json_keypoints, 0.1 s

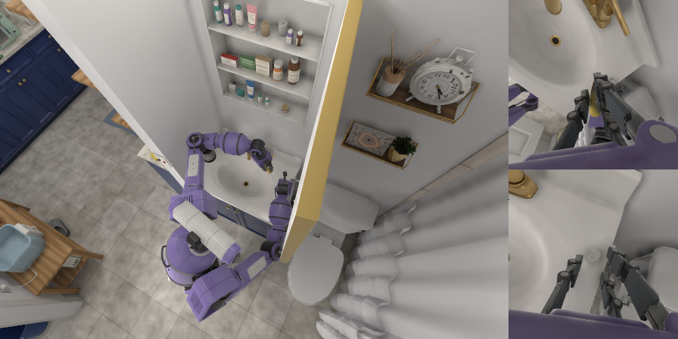R 603 313 891, 30 43 -85, 82 -57 0, 42. L 490 383 1070, 17 -7 -98, 93 35 13, 16. Camera 291 -248 2448, 8 42 -90, 95 -30 -6
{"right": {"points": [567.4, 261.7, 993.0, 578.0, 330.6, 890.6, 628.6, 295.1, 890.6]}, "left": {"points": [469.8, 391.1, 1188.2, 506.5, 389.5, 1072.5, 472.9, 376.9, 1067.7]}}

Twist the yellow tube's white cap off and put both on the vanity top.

{"right": {"points": [554.3, 224.9, 1000.0, 566.3, 298.1, 900.7, 617.4, 263.0, 900.3]}, "left": {"points": [474.5, 390.9, 1185.5, 508.2, 389.7, 1069.3, 479.6, 378.6, 1065.2]}}
